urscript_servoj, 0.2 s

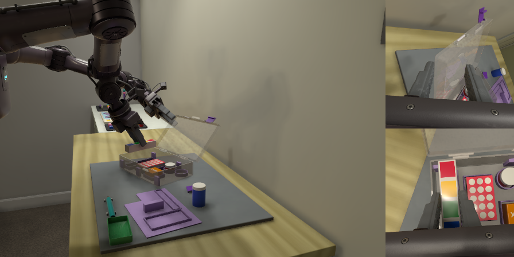R joints 104 17 -115 109 -56 -24 -19, 505 9 98, 49 15 -86, 29 -96 0, 25. L joints 82 47 -99 84 -16 19 119, 656 80 148, 42 -77 -48, -45 -64 62, 42. Torso joints 704. Base. Camera 218 -971 375, 43 87 -22, 90 -44 1
servoj([1.8144, 0.3003, -2.0143, 1.8937, -0.9788, -0.4126, -0.3286]) # right
rq_move(198) # right
servoj([1.4284, 0.8236, -1.7339, 1.4684, -0.2840, 0.3324, 2.0791]) # left
rq_move(157) # left
set_torso([0.704])
set_base([0.000, 0.000, 0.0000])

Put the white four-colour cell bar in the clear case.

servoj([1.8108, 0.2981, -2.0162, 1.8900, -0.9751, -0.4143, -0.3318]) # right
rq_move(206) # right
servoj([1.4276, 0.8229, -1.7337, 1.4676, -0.2833, 0.3335, 2.0793]) # left
set_base([0.000, 0.000, 0.0001])
